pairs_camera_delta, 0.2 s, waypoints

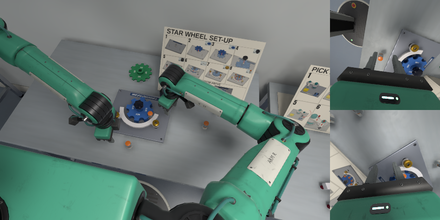R 24 -8 838, 0 47 88, -58 72 -39, 44. L -202 91 750, -1 47 88, 6 -88 47, 45. Base. Camera 825, 1 -47 -88

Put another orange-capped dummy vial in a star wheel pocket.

R: position x=+51 y=-5 z=+3 rotation rx=-0.1 ry=+0.1 rz=+0.0 | L: position x=+33 y=+15 z=+10 rotation rx=+0.1 ry=-9.3 rz=-18.2 | base forward=+0 left=+0 turn_left=+0.0
